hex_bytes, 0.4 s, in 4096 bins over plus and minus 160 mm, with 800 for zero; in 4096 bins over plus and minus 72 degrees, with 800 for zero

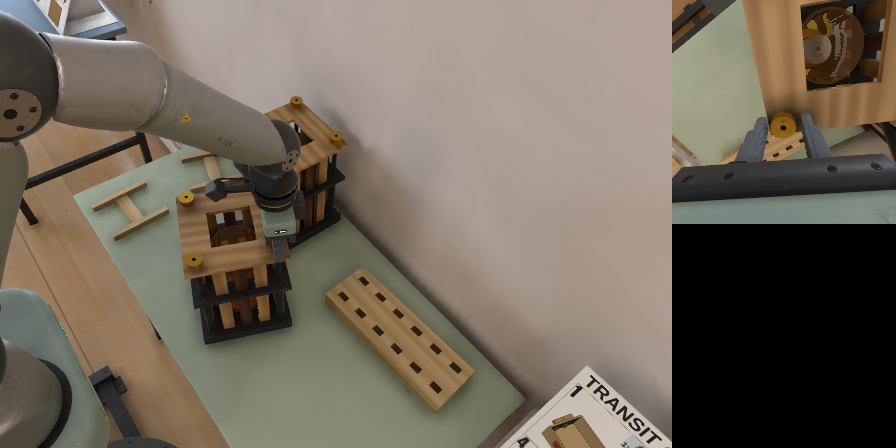R -54 710 518, 1 100 0, -21 0 98, 38. Base. Camera 985, 5 78 62, 100 -6 0

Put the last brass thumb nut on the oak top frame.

81A8246BE7FC7FB5E3946800800800
